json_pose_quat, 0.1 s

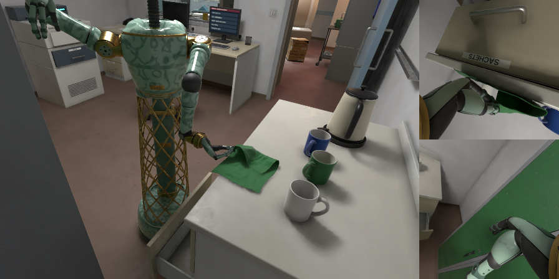R 339 -262 1300, 0 0 -100, 100 0 0, 81, tips 13 -10 103, 18 89 104, 3 90 105. L 391 282 918, 11 97 23, -93 2 36, 0, tips 15 -34 106, 19 -42 106, 5 -35 104. Camera 1094 84 1440, -82 13 -56, 12 99 6
{"right": {"position": [0.339, -0.262, 1.300], "rotation": [0.001, -0.707, -0.707, 0.001], "gripper": 0.081, "thumb": [0.013, -0.010, 0.103], "index": [0.018, 0.089, 0.104], "middle": [0.003, 0.090, 0.105]}, "left": {"position": [0.391, 0.282, 0.918], "rotation": [0.476, -0.321, 0.532, 0.622], "gripper": 0.000, "thumb": [0.015, -0.034, 0.106], "index": [0.019, -0.042, 0.106], "middle": [0.005, -0.035, 0.104]}}

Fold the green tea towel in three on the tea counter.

{"right": {"rotation": [0.000, -0.707, -0.707, 0.001]}, "left": {"position": [0.393, 0.285, 0.918], "thumb": [0.015, -0.059, 0.095], "index": [0.015, -0.025, 0.098], "middle": [0.004, -0.031, 0.101]}}
